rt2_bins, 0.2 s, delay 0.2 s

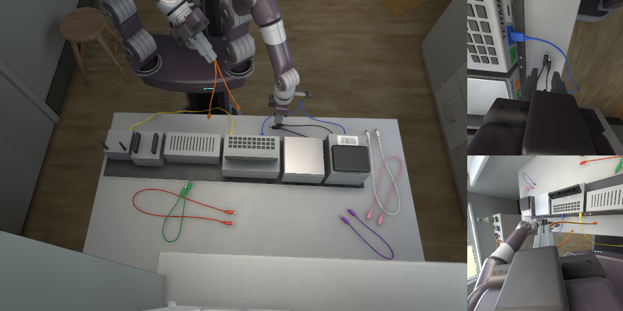R 294 121 429, 43 58 -69, 13 -80 -59, 1. L 283 350 96, 0 -1 -100, -100 9 0, 30. Base. Camera 918 227 1139, -41 -4 -91, -4 100 -2

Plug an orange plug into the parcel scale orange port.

0 128 128 128 128 128 128 254 128 128 128 128 128 128 173 128 128 128
